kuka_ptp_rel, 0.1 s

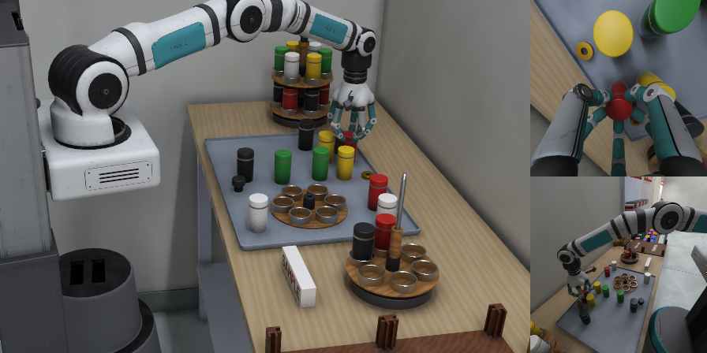R joints -19 72 42 0 66 -71, 758 241 83, 1 0 -100, 0 100 0, 38, tips 0 -26 146, 25 -8 146, 16 22 146, -16 22 146, -25 -8 146. Torso joints 719. Base. Camera -131 -1327 873, 34 82 -46, 93 -37 3

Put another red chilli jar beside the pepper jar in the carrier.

GRIP(20.3)
SET_thumb({thumb_x 0.0, thumb_y 2.8, thumb_z -1.4})
SET_index({index_x -3.1, index_y 0.8, index_z -1.9})
SET_middle({middle_x -2.0, middle_y -2.9, middle_z -1.9})
SET_ring({ring_x 1.8, ring_y -2.5, ring_z -2.3})
SET_little({little_x 3.1, little_y 1.0, little_z -2.0})
